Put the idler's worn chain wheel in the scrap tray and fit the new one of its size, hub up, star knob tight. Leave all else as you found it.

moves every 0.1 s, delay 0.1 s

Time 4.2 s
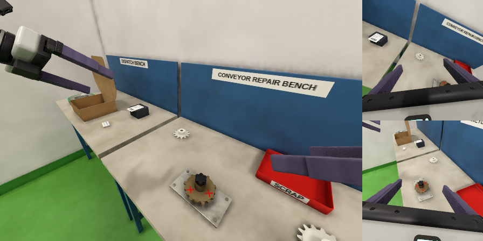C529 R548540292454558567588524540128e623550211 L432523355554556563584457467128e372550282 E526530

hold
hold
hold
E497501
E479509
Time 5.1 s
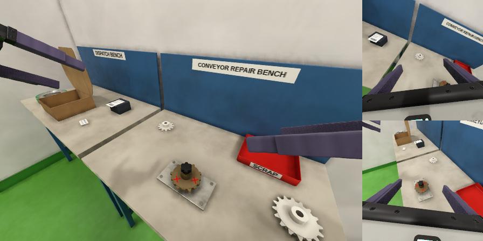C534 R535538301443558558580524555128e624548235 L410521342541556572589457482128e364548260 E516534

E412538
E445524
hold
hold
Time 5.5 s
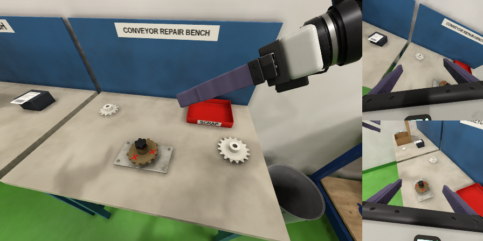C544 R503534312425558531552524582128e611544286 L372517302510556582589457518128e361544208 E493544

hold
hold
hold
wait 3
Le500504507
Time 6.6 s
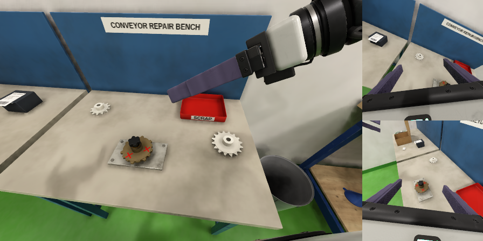C545 R501534313424558529549524584128e609545290 L370517298507556583588457521128e362546207 E491545

Le500506512
Le500505512
Le501507515
Le501506516
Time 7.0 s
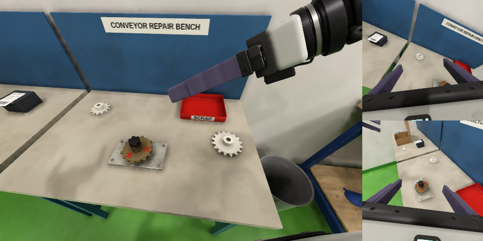C545 R501534313424558529549524584128e609544290 L370517298508556583588457521128e362548213 E491545

Le502507518
Le502506518
L501501502500501501500e502503516
R501502501 L501504506499503504500
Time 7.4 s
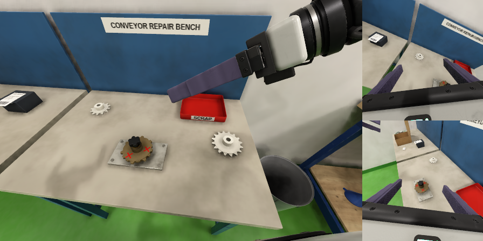C545 R501534313424558529549523584128e609544290 L370517298508556583588457521128e362551220 E491545

R502503503499501499500 L501507510498505507500
R503504504499502498500 L503510515497507510500e497490488
R503506505498503498500 L504512519496510513500e496487486
R505507506498503498500 L504514521496511514500
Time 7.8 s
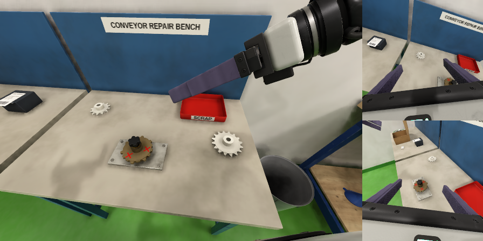C545 R502535314425560530552524582128e609544290 L371520303508560579594470514128e362549220 E491545

R506508507498503498500 L505514522497511514500
R506510508498503497500 L506514522497512514500
R507511509497504497500 L506514521496512514500e498482500
R507511509497505497500 L506513520496512514500e500495517
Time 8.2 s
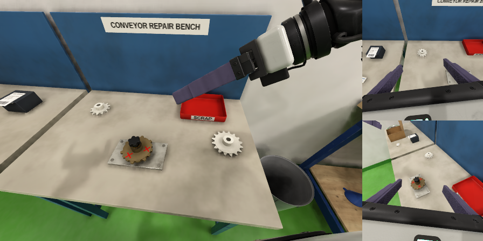C545 R504539317429563531556524579128e609544289 L373527313508567574600491498128e361541216 E491545

R508512510497505496500 L508513521497513513500
R508512510497505496500 L509514522497513513500
R508511510497505496500 L509514520496512513500
R509511509497505497500 L510514519496513513500
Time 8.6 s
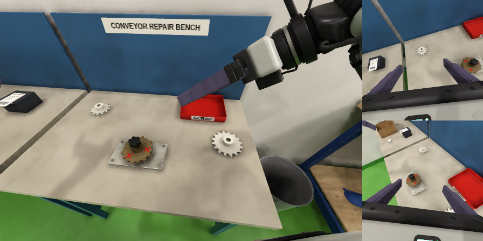C545 R508545321435569533564525573128e610544289 L376534322507573568597511478128e361541226 E491545

R509511509498505497500 L511514519496513512500
R509511509498505496500 L512514518496513512500
R508511509497504496500 L513514517496514512500
R508511509497505497500 L514515517496514511500
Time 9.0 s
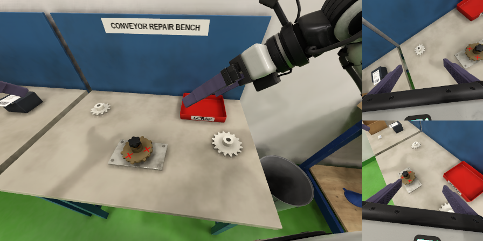C545 R512550326442573535570524567128e610544289 L381540330506578562586527457128e364543238 E491545

R509511509498505497500 L515515516496514511500
R510511508498505496500 L516515515496514511500
R510512508498505496500 L517515514496515511500
R509511509498505497500 L518515513496515510500
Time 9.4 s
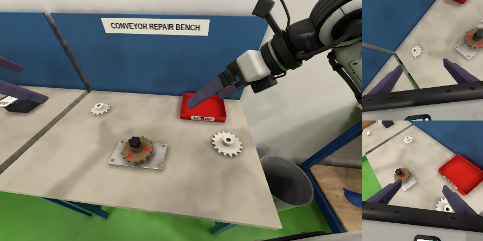C545 R516555329448578536576523561128e610545288 L388547337506583555569537438128e368543248 E491545

R509511508498505497500 L519515512495515509500
R510511508498506497500 L519515511495515509500e507494514
R510511508498506496500 L520515510496515509500e506495511
R510510508498505496500 L520515508496516509500
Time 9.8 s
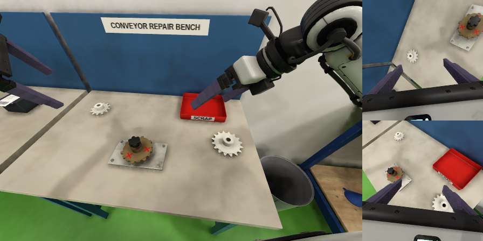C545 R520560333455581537582521553128e611545288 L396554342505588547546540421128e372542256 E491545

R510510508498505497500 L521516506496516509500
R510511508498505497500 L522515505496516508500
R510510507499505497500 L523515504495516507500
R510510507499506497500 L522515503495516507500e507493510
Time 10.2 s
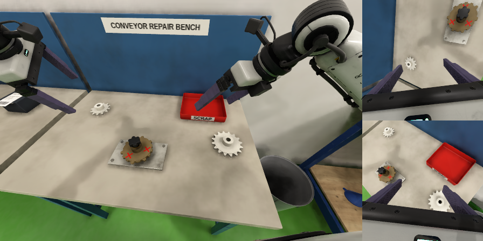C545 R524564337462584538587518546128e610545288 L406561345504592540520539410128e376542262 E491545

R511510507498506496500 L522515501495516507500e506494508
R511510507498505496500 L523514499496517507500e509498511
R510510507499505497500 L524515498495517506500
R510510507499506497500 L523514496495517506500e509497510
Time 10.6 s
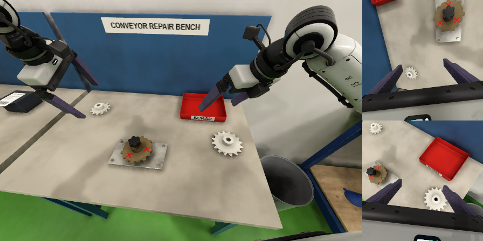C545 R529569340470587539591514538128e610545288 L416567345503595532491532406128e380540267 E491545

R511509506499506497500 L523513495495517506500e507493508
R511509506499506497500 L523513493495517505500e507496507
R511510506499506497500 L523513492495517504500
R511509507499505496500 L522513490495517504500e507497507
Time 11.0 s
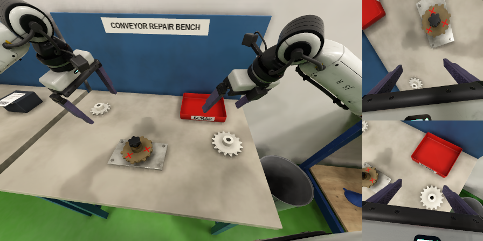C545 R534573343478589540595511529128e610547288 L427574343503597524464523409128e384539271 E491545

R511509506499505496500 L522513489495518504500e506494506
R511508506499506497500 L522511488495518504500e507497506
R510509505499506497500 L522510485495518503500e507498506
R510509505499505497500 L521510484495517502500e505493505
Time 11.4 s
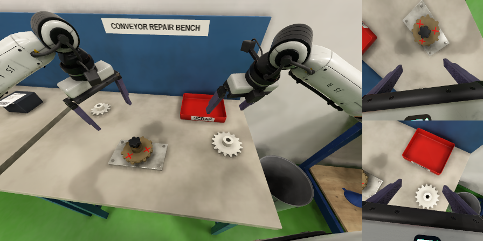C545 R539578346486591540598506521128e610547288 L437579338502599516440514422128e387538274 E491545

R509507504500504497500 L520509484495517502500e505492505
R508505504500504497500 L521508483494518502500
R507505504500504498500 L521507482494518502500e507494506
R506505503500503499500 L519507482495517502500e506493505
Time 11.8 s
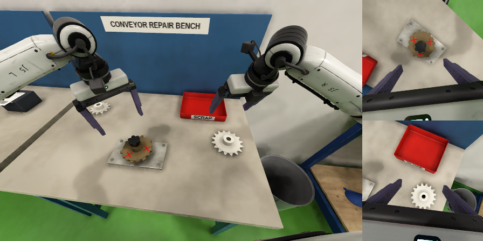C545 R542579348492591540599502514128e609547289 L446582330502600507420505440128e390534277 E491545

R505504502500503499500 L517507483495515501500e506498505
R504503502499502499500 L513506486496512501500
R502502501499501499500 L508503492498508501500
L504501496
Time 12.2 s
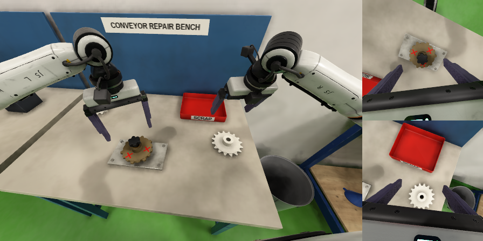C545 R544582348495592539599501511128e609547289 L452585323500600501409500458128e393533279 E491545

L501500498499501500500
hold
hold
L500510500500499499460
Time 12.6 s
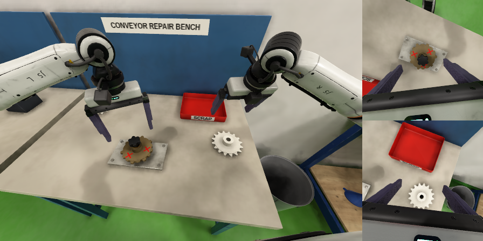C545 R545582348496592539599500510128e609547289 L453585323500600500408500460128e394533279 E491545

L499520500500499499460
L499525500500500500460
L499525501500500500460
L500522500500500500466
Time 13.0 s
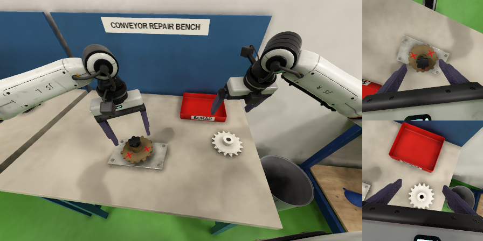C545 R544582348496592539599500510128e609547289 L453594323500600500409500460090e393537279 E491545

L500518500
L500510500
hold
hold
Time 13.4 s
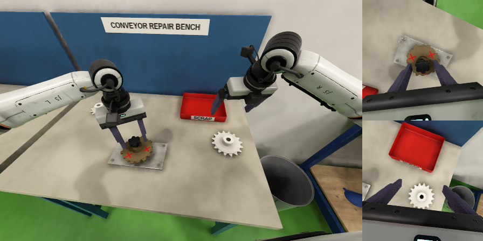C545 R544582348496592539599500510128e609547289 L453600323500600500409500460067e393540278 E491545

L501500500500500500463
hold
L500500500
hold
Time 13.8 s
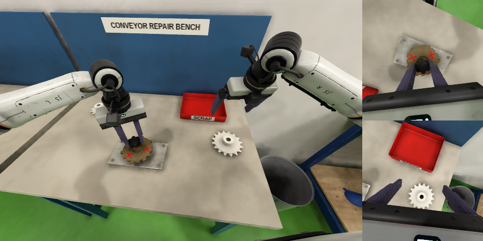C545 R545582348496592539599500510128e609547289 L453600323500600500409500460040e393540278 E491545

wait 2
L500500500500476500500
L500500500500453500500
L500500500500445500500
L500500500500445500500
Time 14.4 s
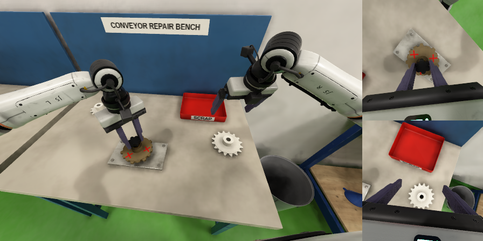C545 R545582348496592539599500510128e609547289 L453600323500600500435500424040e393541278 E491545

L500500500500445500500
L500500500500445500500
L500500500500445500500
L500500500500446500500
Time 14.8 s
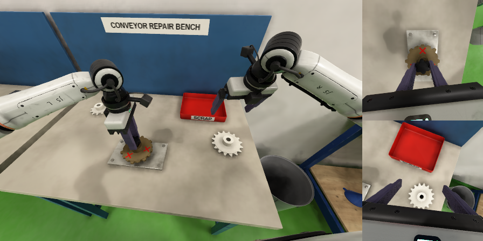C545 R545582348496592539599500510128e609547289 L453600323500600500514500401040e393542278 E491545

L500500500500446499500
L500500500500445499500
L500500500500445500500
L500500500500445500500
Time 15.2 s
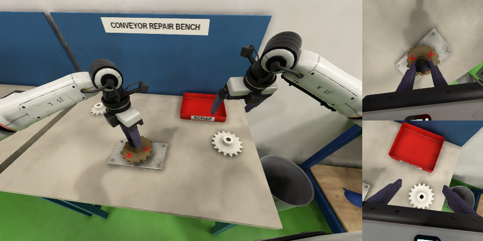C545 R544582348495592539599500510128e609547289 L453600323500600500583500444040e394544278 E491545

L500500500500445499500
L500500500500446500500
L500500500500446500500
L500500500500445499500e500500500
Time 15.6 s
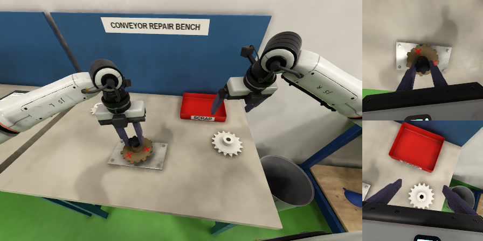C545 R544582348496592539599500510128e609547289 L453600323500600500597500524040e394545278 E491545

L500499500500445500500
L500499500500446500500
L501499500500446499500
L501499500500445499500
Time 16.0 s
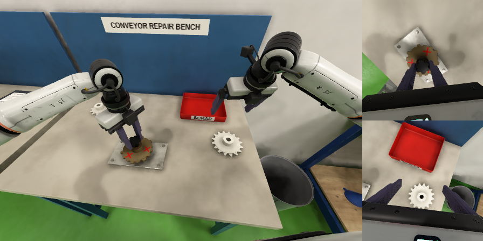C545 R545582348496592539599500510128e609547289 L453600323500600500547500588040e394546278 E491545

L501499500500445500500
L501499500500449500500
L501499500500468499500
L501499500500487499500
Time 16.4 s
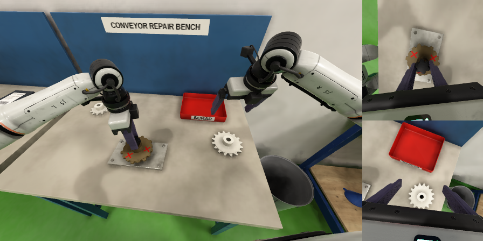C545 R545582348496592539599500510128e609547289 L453600323500600499472500596040e395548278 E491545

hold
hold
L501500500500500500518
hold
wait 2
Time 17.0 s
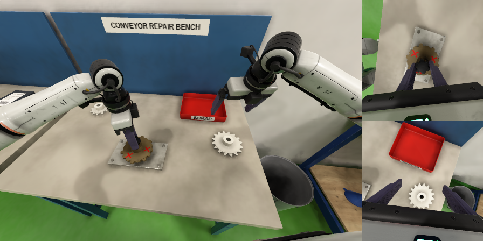C545 R545582348496592539599500510128e609547289 L453600323500600499467500594040e395548278 E491545

hold
L499500500
L499500500500504500500
L500500500500523500500
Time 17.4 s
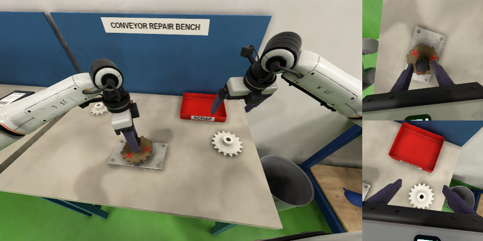C545 R545582348496592539599500510128e609547289 L453600323500600499468501595058e395548278 E491545

L500500500500544500500
L500500500500553500500
L499500500501555500500
L499500500501555500500
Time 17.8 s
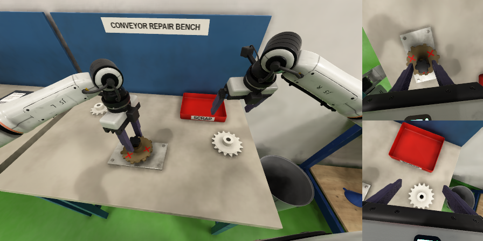C545 R545582348496592539599500510128e609547289 L453600323500600499532500595058e395547278 E491545

L500500500500554500500
L500500500500554500500
L500500500500554500500
L500500500500554500500
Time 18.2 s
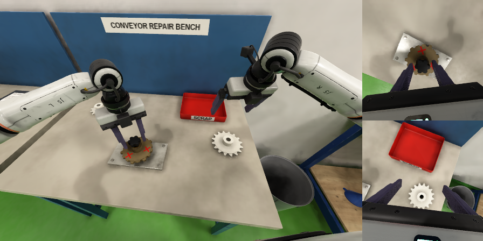C545 R544582348496592539599500510128e609547289 L453600323500600500592500540058e394545278 E491545

L500500500500555500500
L500500500501555500500
L500500500501554500500
L500500500500554500500
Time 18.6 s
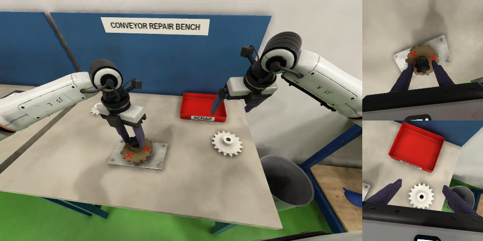C545 R544582348496592539599500510128e609547289 L453600323500600500591500458058e393544278 E491545

L500500500500555500500
L500500500500555500500
L500500500500554500500
L500500500500554500500
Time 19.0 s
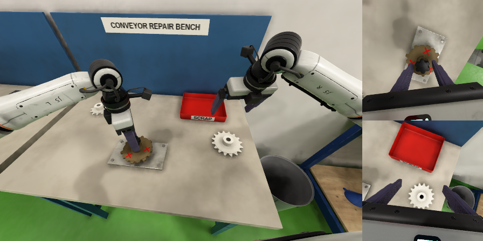C545 R545582348496592539599500510128e609547289 L453600323500600500530500404058e393542278 E491545

L500500500500554500500
L500500500500555500500
L500500500500555500500
L500500500500554500500
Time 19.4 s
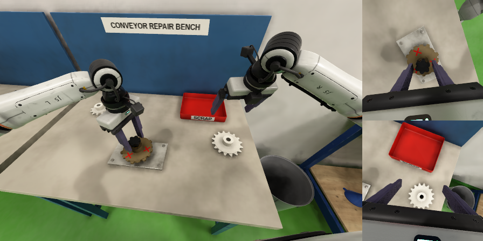C545 R544582348496592539599500510128e609547289 L453600323501600500449500414058e393541278 E491545

L500499500501554500500
L500499500501554500500
L500500500500553501500
L500501500500543501500
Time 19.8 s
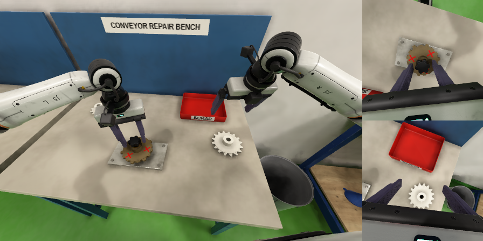C545 R545582348496592539599500510128e609547289 L453600323501600500402501480058e392540278 E491545

L500500500500531500500
L500500500500516500500
L500500500500505500500
hold
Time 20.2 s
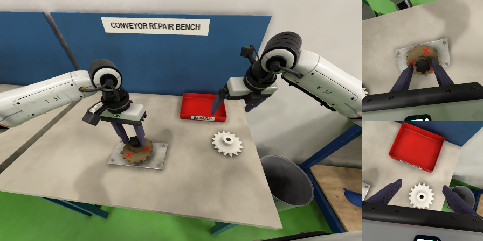C545 R545582348496592539599500510128e609547289 L453600323500600500402501519058e393540278 E491545

L500500500500499500472
hold
L500500500500500500500
hold
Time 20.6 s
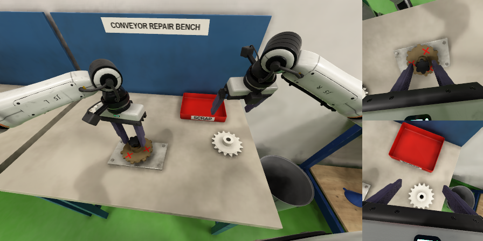C545 R545582348496592539599500510128e609547289 L453600323500600500402501518058e393540278 E491545

hold
hold
L500500500500496500500
L500500500500477500500
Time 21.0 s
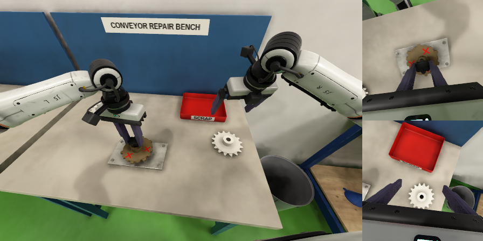C545 R545582348496592539599500510128e609547289 L453600323500600500402501518040e393540278 E491545

L500500500500456500500
L500500500500447500500
L500500500500446500500
L500500500500445500500
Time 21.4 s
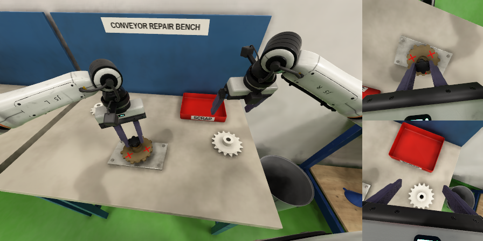C545 R544582348496592539599500510128e609547289 L453600323500600500411500454040e393540278 E491545

L500500500500445500500
L500500500500446499500
L500500500500446499500
L500500500500445499500
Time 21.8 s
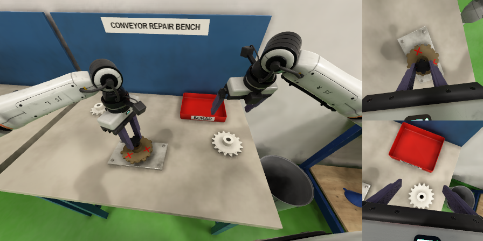C545 R544582348495592539599500510128e609547289 L453600323500600500474500403040e393542278 E491545

L500500500500445499500
L500500500500445499500
L500500500500445499500e500500500
L500500500500446499500
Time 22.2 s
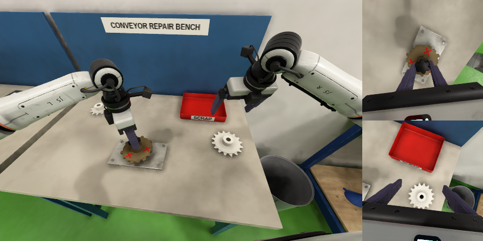C545 R544582348496592539599500510128e609547289 L453600323500600500555500416040e394543278 E491545

L500500500500446499500
L500500500500445499500
L500500500500445499500
L500500500500445499500
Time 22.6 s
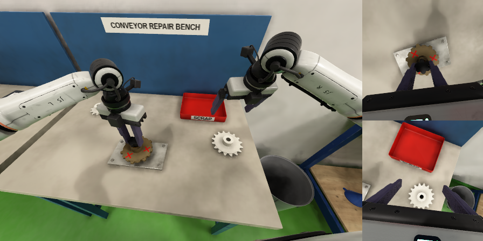C545 R544582348495592539599500510128e609547289 L453600323500600499599500485040e394544278 E491545

L500500500500445499500
L500500500501446499500
L500500500501446499500
L500500500500445499500
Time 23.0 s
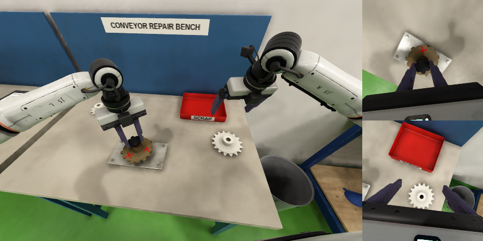C545 R544582348495592539599500510128e609547289 L453600323500600499578500563040e394545278 E491545

L500500500500445499500
L501500500501446500500
L501500500500448500500
L500500500500457500500
